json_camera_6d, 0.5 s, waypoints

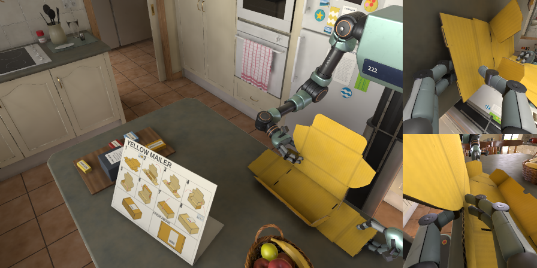R 405 104 1182, 53 69 -49, -84 36 -40, 0, tips 0 -14 144, 12 -1 144, -12 2 144. L 552 340 975, -43 9 90, -39 -92 -9, 29, tips 0 24 145, 12 -23 147, -12 -22 146. Base. Camera 942, -4 -78 -63
{"right": {"position": [0.405, 0.104, 1.182], "rotation": [0.104, -0.629, -0.770, -0.843, 0.355, -0.404], "gripper": 0.000, "thumb": [0.000, -0.014, 0.144], "index": [0.012, -0.001, 0.144], "middle": [-0.012, 0.002, 0.144]}, "left": {"position": [0.552, 0.340, 0.975], "rotation": [-0.814, 0.393, -0.429, -0.392, -0.915, -0.095], "gripper": 0.029, "thumb": [0.000, 0.024, 0.145], "index": [0.012, -0.023, 0.147], "middle": [-0.012, -0.022, 0.146]}, "base": [0.000, 0.000, 0.000]}

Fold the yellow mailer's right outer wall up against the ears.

{"right": {"position": [0.406, 0.101, 1.184], "rotation": [0.103, -0.628, -0.771, -0.843, 0.357, -0.403], "gripper": 0.000, "thumb": [0.000, 0.006, 0.134], "index": [0.012, -0.011, 0.139], "middle": [-0.012, -0.014, 0.135]}, "left": {"position": [0.551, 0.340, 0.975], "rotation": [-0.814, 0.392, -0.429, -0.391, -0.916, -0.095], "gripper": 0.029, "thumb": [0.000, 0.024, 0.145], "index": [0.012, -0.023, 0.146], "middle": [-0.012, -0.023, 0.146]}, "base": [0.000, 0.000, 0.000]}
